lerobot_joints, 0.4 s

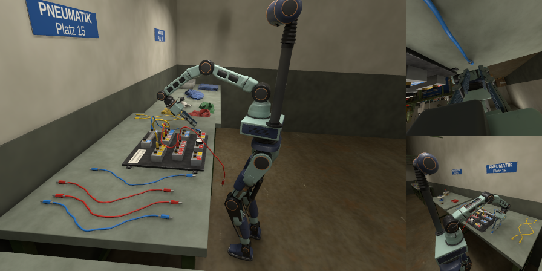R joints -6 66 7 63 -10 101 -2, 451 42 937, -74 -22 -64, 28 -96 1, 28. Torso joints 416. Base. Camera -160 1370 1445, 35 -86 -38, -92 -39 4
{"j1.pos": -5.9, "j2.pos": 65.5, "j3.pos": 6.5, "j4.pos": 63.5, "j5.pos": -10.1, "j6.pos": 101.4, "j7.pos": -2.1, "grip.pos": 21, "t1.pos": 416.1, "forward.pos": 0.0, "left.pos": 0.0, "turn_left.pos": 0.0}

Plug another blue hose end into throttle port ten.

{"j1.pos": -6.0, "j2.pos": 62.9, "j3.pos": 6.7, "j4.pos": 69.5, "j5.pos": -10.8, "j6.pos": 96.7, "j7.pos": -2.3, "grip.pos": 21, "t1.pos": 416.1, "forward.pos": -0.1, "left.pos": 0.1, "turn_left.pos": 0.0}
